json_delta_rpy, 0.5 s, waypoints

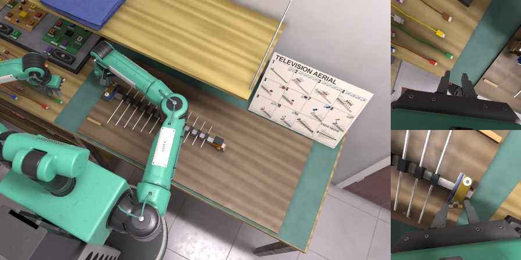R 547 213 93, 0 -1 -100, -58 81 0, 40. L 371 384 121, 2 0 -100, 33 -95 1, 28. Base. Camera 8 -413 1343, 37 15 -92, 45 -89 4

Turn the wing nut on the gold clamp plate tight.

{"right": {"position": {"x": -0.2, "y": -0.5, "z": 0.0}, "rotation": {"roll": 0.2, "pitch": 0.4, "yaw": 28.6}}, "left": {"position": {"x": 0.1, "y": 0.1, "z": -0.1}, "rotation": {"roll": 0.1, "pitch": 0.0, "yaw": 0.0}}, "base": {"forward": 0.0, "left": -0.1, "turn_left": 0.0}}
